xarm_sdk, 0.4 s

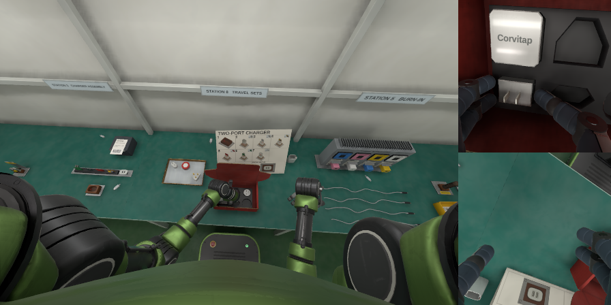R 359 -333 183, 0 0 -100, -57 82 0, 94, tips 0 -56 145, 12 55 147, -12 55 147. L 351 20 37, 2 13 -99, -3 -99 -13, 43, tips 0 8 145, 12 -52 147, -12 -52 147. Base. Camera 98 2 1014, 51 3 -86, 5 -100 0
right.set_servo_cartesian([358.7, -332.7, 183.3, -179.9, 0.1, -145.3])
right.set_gripper_position(630)
right.move_thumb(0.0, -55.7, 145.2)
right.move_index(11.5, 55.2, 146.9)
right.move_middle(-11.5, 54.6, 146.8)
left.set_servo_cartesian([350.5, 20.1, 36.6, -172.5, -1.0, -1.8])
left.set_gripper_position(289)
left.move_thumb(0.0, 8.1, 145.2)
left.move_index(11.5, -52.0, 147.0)
left.move_middle(-11.5, -51.7, 146.9)
base.move(0.0, 0.0, 0.0)

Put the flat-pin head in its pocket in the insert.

right.set_servo_cartesian([359.1, -332.5, 183.3, -179.9, 0.1, -145.3])
right.set_gripper_position(634)
right.move_thumb(0.0, -56.3, 145.2)
right.move_index(11.5, 54.9, 146.9)
right.move_middle(-11.5, 55.1, 146.8)
left.set_servo_cartesian([349.4, 24.5, 90.1, -172.3, -0.9, -1.9])
left.set_gripper_position(293)
left.move_thumb(0.0, 8.3, 144.6)
left.move_index(11.5, -52.2, 147.1)
left.move_middle(-11.5, -51.7, 147.0)
base.move(0.1, 0.3, 0.0)
